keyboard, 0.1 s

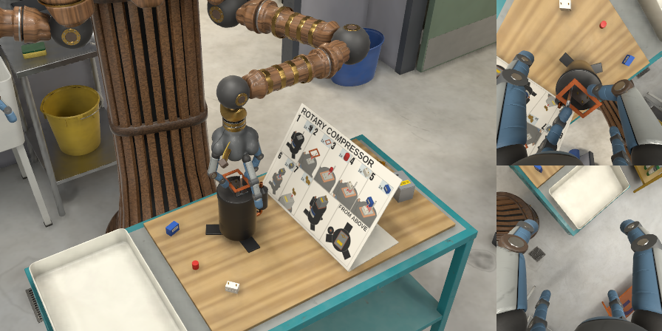R -682 916 1191, 19 96 -21, -80 3 -60, 195, tips 0 -110 179, 109 0 179, 0 109 179, -109 0 179. L -40 1139 1279, 1 100 1, -86 1 -51, 50, tips 0 34 178, 117 0 177, 0 -35 179, -115 0 177. Base. Camera 1359, 0 65 76, 100 1 0

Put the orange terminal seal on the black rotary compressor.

L> f7 x15
